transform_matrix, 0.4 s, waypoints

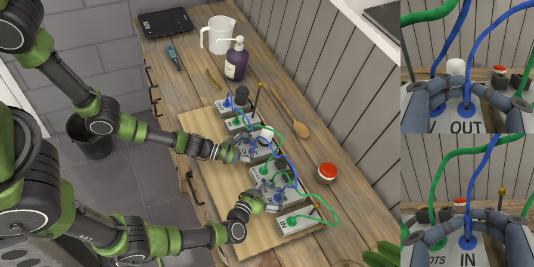R 701 -174 108, 100 0 -4, 0 -100 6, 8, tips 0 -13 129, 12 12 131, -12 14 131. L 701 32 109, 100 1 -4, 0 -100 -7, 9, tips 0 13 129, 12 -12 131, -12 -13 131. Base. Camera 259 -512 1099, 21 54 -81, 94 -35 2
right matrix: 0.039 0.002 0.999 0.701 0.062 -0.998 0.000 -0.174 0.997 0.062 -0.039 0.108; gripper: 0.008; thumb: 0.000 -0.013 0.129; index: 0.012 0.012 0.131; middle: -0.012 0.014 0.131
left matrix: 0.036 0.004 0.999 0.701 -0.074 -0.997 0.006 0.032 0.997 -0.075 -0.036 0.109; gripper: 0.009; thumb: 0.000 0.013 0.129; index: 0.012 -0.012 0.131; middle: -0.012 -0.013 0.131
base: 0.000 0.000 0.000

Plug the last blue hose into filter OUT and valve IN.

right matrix: 0.040 0.002 0.999 0.703 0.062 -0.998 0.000 -0.172 0.997 0.062 -0.040 0.097; gripper: 0.000; thumb: 0.000 -0.007 0.126; index: 0.012 0.008 0.128; middle: -0.012 0.008 0.128
left matrix: 0.036 0.004 0.999 0.704 -0.074 -0.997 0.006 0.033 0.997 -0.075 -0.036 0.098; gripper: 0.000; thumb: 0.000 0.009 0.127; index: 0.012 -0.008 0.129; middle: -0.012 -0.008 0.129
